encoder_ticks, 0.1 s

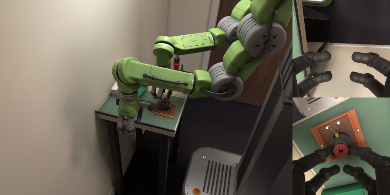R joints -41 1 23 69 143 114 114, 390 72 60, 0 0 -100, 35 94 0, 26, tips 18 -21 147, 18 22 146, -18 10 143, -18 -10 143. L joints 20 2 9 94 132 131 25, 436 325 100, 0 0 -100, -4 100 0, 31, tips 18 23 131, 18 -23 131, -18 -22 130, -18 23 130. Torso joints 835. Base. Camera 168 885 761, 27 -72 -64, -94 -34 0
1582,2056,2315,2831,3670,3344,3347,26,18,-21,147,18,22,146,-18,10,143,-18,-10,143,2272,2066,2150,3114,3552,3540,2328,31,18,23,131,18,-23,131,-18,-22,130,-18,23,130,835,0,0,2048

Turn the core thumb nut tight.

1571,2060,2334,2799,3678,3329,3007,31,18,-24,147,18,23,146,-18,21,146,-18,-22,146,2272,2065,2151,3115,3552,3540,2328,30,18,23,131,18,-24,131,-18,-22,130,-18,22,130,835,0,0,2048
